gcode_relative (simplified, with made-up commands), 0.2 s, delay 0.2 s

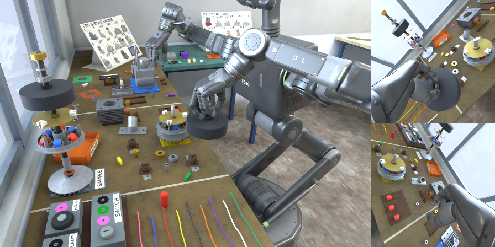R 390 -282 207, 0 0 -100, 91 42 0, 11, tips 15 28 124, 15 65 125, 6 43 74, -10 40 66, -21 39 59. L 428 191 206, 0 -1 -100, -91 42 -1, 19, tips 15 -28 124, 24 -62 125, 6 -63 125, -10 -42 56, -22 -42 51. Base. Camera 779 758 555, -39 -78 -50, -90 44 1

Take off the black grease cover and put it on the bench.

T1 G91 G1 X0.0 Y0.0 Z0.0 A0.0 B0.0 C0.0 S10.8
T2 G91 G1 X-0.3 Y8.6 Z-42.3 A0.0 B0.0 C-0.7 S4.7
